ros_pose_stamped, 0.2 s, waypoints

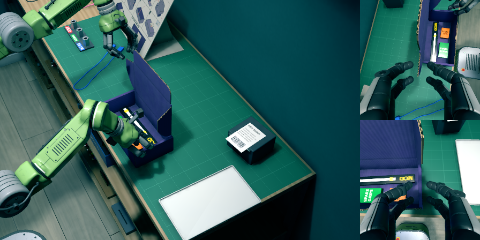R 608 -118 903, 55 2 -84, 3 -100 0, 28, tips 19 -22 147, 18 22 146, -18 22 147, -18 -22 146. L 705 190 1020, 12 -41 -90, -99 -13 -7, 28, tips 19 22 146, 18 -22 146, -18 -22 147, -18 22 147. Base. Camera 230 -986 2033, 35 58 -73, 86 -51 0
right_pose: {position: {x: 0.6079, y: -0.1180, z: 0.9033}, orientation: {x: -0.958, y: -0.014, z: -0.285, w: 0.006}}
right_gripper: {position: 0.0279}
right_thumb: {thumb_x: 0.0187, thumb_y: -0.0222, thumb_z: 0.1469}
right_index: {index_x: 0.0184, index_y: 0.0217, index_z: 0.1463}
right_middle: {middle_x: -0.0184, middle_y: 0.0217, middle_z: 0.1467}
right_ring: {ring_x: -0.0184, ring_y: -0.0216, ring_z: 0.1464}
left_pose: {position: {x: 0.7047, y: 0.1903, z: 1.0204}, orientation: {x: 0.729, y: -0.647, z: 0.188, w: 0.117}}
left_gripper: {position: 0.0275}
left_thumb: {thumb_x: 0.0185, thumb_y: 0.0219, thumb_z: 0.1464}
left_index: {index_x: 0.0184, index_y: -0.0217, index_z: 0.1465}
left_middle: {middle_x: -0.0184, middle_y: -0.0216, middle_z: 0.1468}
left_ring: {ring_x: -0.0184, ring_y: 0.0218, ring_z: 0.1468}
base: {forward: 0.0000, left: 0.0000, turn_left: 0.000}

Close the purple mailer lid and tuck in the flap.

right_pose: {position: {x: 0.6133, y: -0.1185, z: 0.8855}, orientation: {x: -0.958, y: -0.014, z: -0.285, w: 0.005}}
right_gripper: {position: 0.0259}
right_thumb: {thumb_x: 0.0187, thumb_y: -0.0197, thumb_z: 0.1469}
right_index: {index_x: 0.0184, index_y: 0.0211, index_z: 0.1463}
right_middle: {middle_x: -0.0184, middle_y: 0.0197, middle_z: 0.1467}
right_ring: {ring_x: -0.0184, ring_y: -0.0208, ring_z: 0.1464}
left_pose: {position: {x: 0.7048, y: 0.1890, z: 1.0184}, orientation: {x: 0.730, y: -0.646, z: 0.189, w: 0.115}}
left_thumb: {thumb_x: 0.0185, thumb_y: 0.0225, thumb_z: 0.1471}
left_index: {index_x: 0.0184, index_y: -0.0218, index_z: 0.1473}
left_middle: {middle_x: -0.0184, middle_y: -0.0217, middle_z: 0.1470}
left_ring: {ring_x: -0.0184, ring_y: 0.0221, ring_z: 0.1469}
base: {forward: 0.0001, left: 0.0000, turn_left: 0.000}
